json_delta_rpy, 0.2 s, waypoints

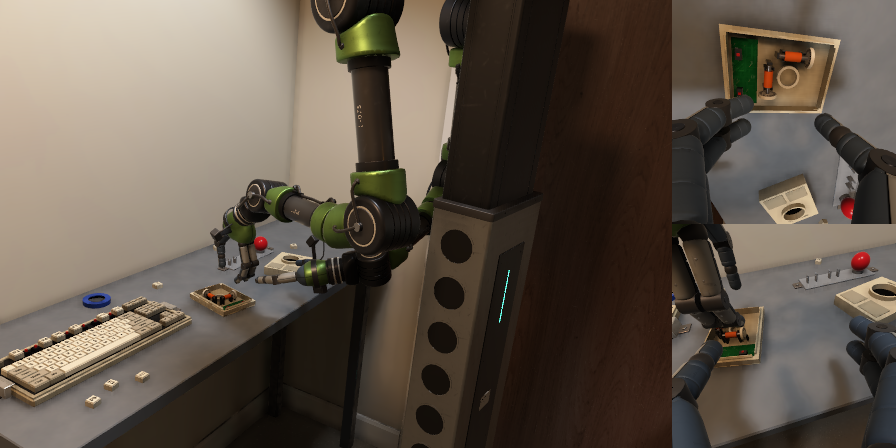R 314 110 888, 94 -5 -33, -5 -100 -1, 111, tips 0 -65 145, 12 64 147, -12 64 147. L 418 174 883, 19 -1 -98, 98 -2 19, 55, tips 0 36 146, 12 -35 147, -12 -37 147. Base. Camera -537 1038 1417, 58 -76 -30, -78 -62 8

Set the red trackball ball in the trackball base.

{"right": {"position": {"x": 7.7, "y": 70.3, "z": 0.0}, "rotation": {"roll": 0.2, "pitch": 0.3, "yaw": 0.3}, "thumb": {"thumb_x": 0.0, "thumb_y": 0.3, "thumb_z": 0.7}, "index": {"index_x": 0.0, "index_y": 0.4, "index_z": 0.3}, "middle": {"middle_x": 0.0, "middle_y": 0.4, "middle_z": 0.3}}, "left": {"position": {"x": 43.8, "y": -54.6, "z": 20.0}, "rotation": {"roll": 0.0, "pitch": -0.6, "yaw": 0.8}, "thumb": {"thumb_x": 0.0, "thumb_y": 0.3, "thumb_z": 0.0}, "index": {"index_x": 0.0, "index_y": -1.0, "index_z": -0.1}, "middle": {"middle_x": 0.0, "middle_y": 0.3, "middle_z": 0.1}}, "base": {"forward": -0.3, "left": -0.3, "turn_left": 0.0}}
